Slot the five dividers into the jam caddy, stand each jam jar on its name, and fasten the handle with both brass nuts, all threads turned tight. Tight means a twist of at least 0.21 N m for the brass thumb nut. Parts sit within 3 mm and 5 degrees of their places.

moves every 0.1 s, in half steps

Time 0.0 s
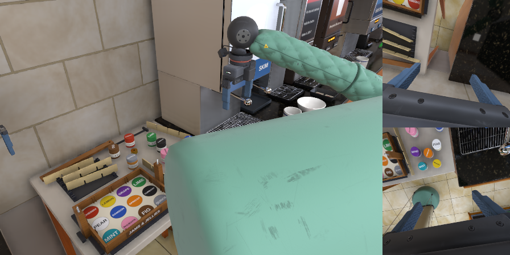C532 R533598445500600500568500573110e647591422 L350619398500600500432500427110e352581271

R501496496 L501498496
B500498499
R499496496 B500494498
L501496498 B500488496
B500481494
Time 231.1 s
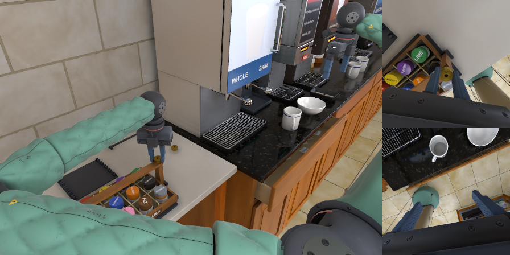C532 R637598502500600500581500558110e744591457 L465647432500600500598500479026e408583320

L501496497500526500500
hold
hold
L501496497500486500510
L501496497500468500500
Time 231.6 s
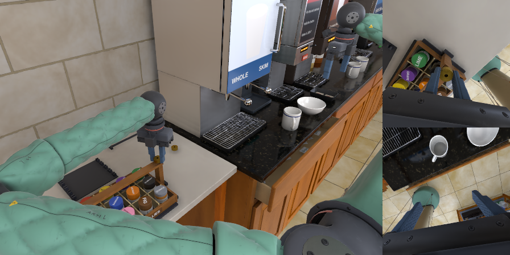C532 R637598502500600500581500558110e744591457 L465647432500600500596500470026e408584320

L501496497500436500500e501494506
L501496497502406499500
L498498496500392500500
L498498496500390500500e502498513
L498498496500390500500
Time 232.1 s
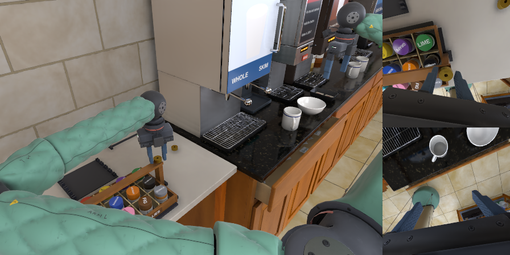C532 R637598502500600500581500558110e744591457 L465647433500600500589500546036e408583320

L498498496500390500500e503490510
L498500496500388500500
L499496498501388502500e504490512
L501496497500392500500
L501498497500390500500
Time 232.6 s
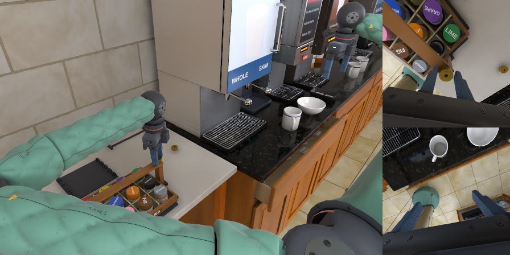C532 R637598502500600500581500558110e744591457 L465647433500600500511500599036e409580320

L500498496500392500500e502494508
L500498496500392500500
L499496498500388500500e502490508
L499498498500390500500
L499496498500388500500
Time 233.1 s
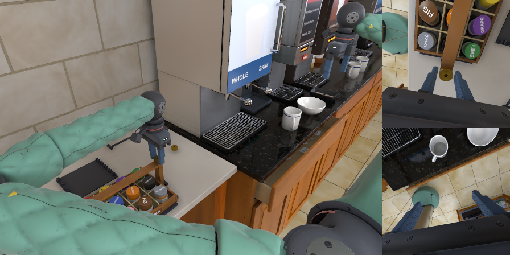C532 R637598502500600500581500558110e744591457 L465647433500600500424500565036e409578320

L500498496500390500500e502492508
L500498496500390500500
L501498497501398502500
L501498497500432500500
hold
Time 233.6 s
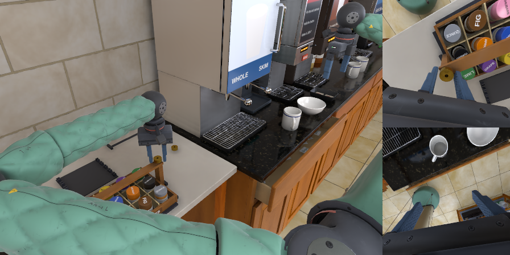C532 R637598502500600500581500558110e744591457 L465647432500600500401500485036e409577320

hold
hold
L499496498500514500464
L499496498500530500500e502500513
L499498498500560500500
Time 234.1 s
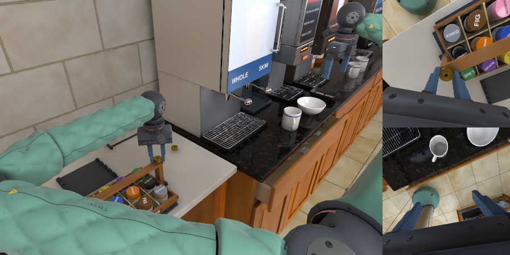C532 R637598502500600500581500558110e744591457 L465647432500600499400500492028e409577320

L501498497502588499500e501508511
L501498497502602499500
L500498496500604500500e500510509
L500498496500604500500
L501498497500602500500e500508509
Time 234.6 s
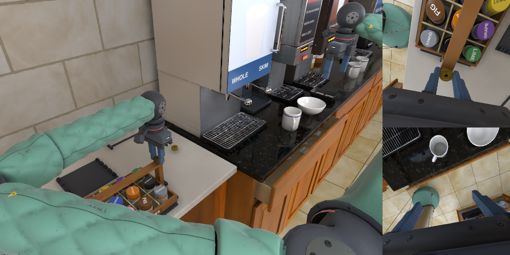C532 R637598502500600500581500558110e744591457 L465647432500600500428500570028e409579320

L501498497500604500500
L501498497500600500500e501506511
L501498497500586500500
L501498497500566500500
L501498497500558500500
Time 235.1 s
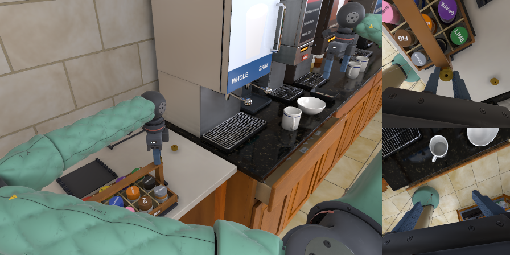C532 R637598502500600500581500558110e744591457 L465647432500600500499500600028e409580320

L500498496500556500500e501506511
L500498496500556500500
L501498497500556500500
L501498497500556500500e502506513
L501498497500556500500
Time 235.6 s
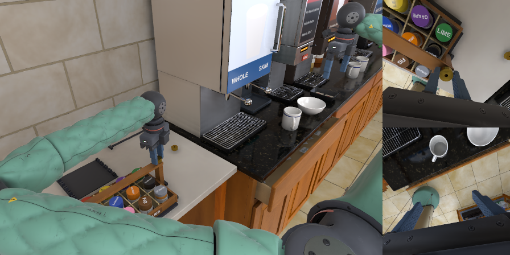C532 R637598502500600500581500558110e744591457 L465647432500600500548500588028e408582320

L501498497500556500500
L500498496500556500500e502506513
L500498496500556500500
L501498497500500500500
L499498498
